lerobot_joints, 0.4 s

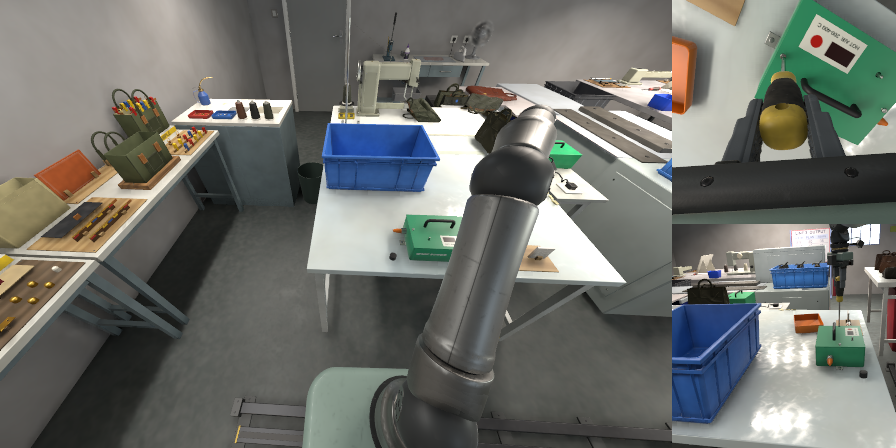R joints 18 41 -24 61 15 80 109, 583 -320 257, -1 0 -100, -52 85 0, 31. Torso joints 452. Base. Camera 13 152 705, 69 2 -72, 2 -100 0
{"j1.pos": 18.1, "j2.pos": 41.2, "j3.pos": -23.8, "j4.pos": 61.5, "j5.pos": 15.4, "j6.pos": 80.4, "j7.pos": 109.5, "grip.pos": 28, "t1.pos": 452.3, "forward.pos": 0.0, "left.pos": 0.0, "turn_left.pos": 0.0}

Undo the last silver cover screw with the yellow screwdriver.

{"j1.pos": 18.7, "j2.pos": 41.1, "j3.pos": -22.5, "j4.pos": 62.1, "j5.pos": 14.7, "j6.pos": 79.7, "j7.pos": 104.0, "grip.pos": 20, "t1.pos": 452.2, "forward.pos": 0.0, "left.pos": 0.0, "turn_left.pos": 0.0}
